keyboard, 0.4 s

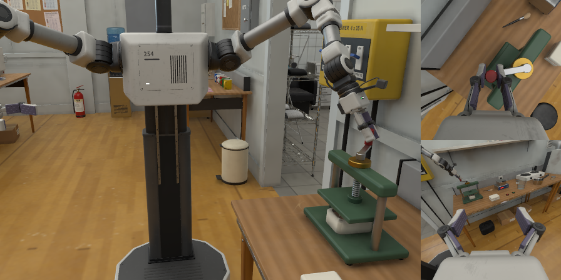R -445 206 825, 97 7 -24, -25 9 -96, 96. L 470 303 1006, 39 82 -42, -72 -1 -69, 21. Camera 594, 0 30 95, 100 0 0

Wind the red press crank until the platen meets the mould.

R> d2 L> d28 s83 x21
